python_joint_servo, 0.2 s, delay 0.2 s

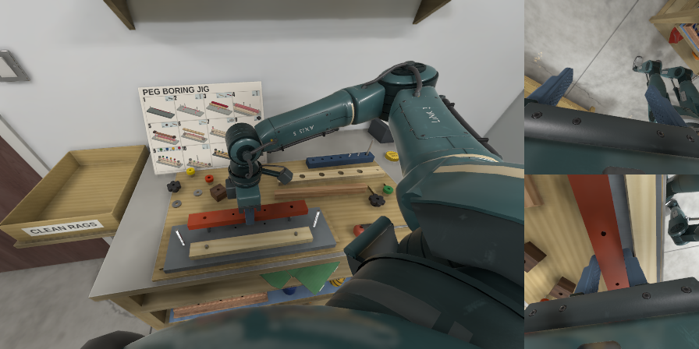R joints 100 54 -111 123 -92 77 5, 372 -207 85, -1 0 -100, -89 45 0, 34. L joints 47 114 -32 108 111 -101 4, 271 514 289, 0 0 -100, 0 -100 0, 110. Torso joints 425. Base. Head -36 42. Camera 97 -49 500, 60 -44 -67, -59 -81 0
right.servo_j([1.738, 0.940, -1.932, 2.143, -1.605, 1.335, 0.084])
right.gripper.move(0.034)
left.servo_j([0.822, 1.982, -0.555, 1.877, 1.934, -1.770, 0.077])
left.gripper.move(0.110)
torso.move(0.425)
base.move(0.000, 0.000, 0.000)
head.move(-0.626, 0.731)

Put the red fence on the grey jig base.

right.servo_j([1.723, 0.920, -1.993, 2.126, -1.647, 1.273, 0.094])
right.gripper.move(0.000)
left.servo_j([0.822, 1.980, -0.559, 1.877, 1.931, -1.768, 0.077])
torso.move(0.426)
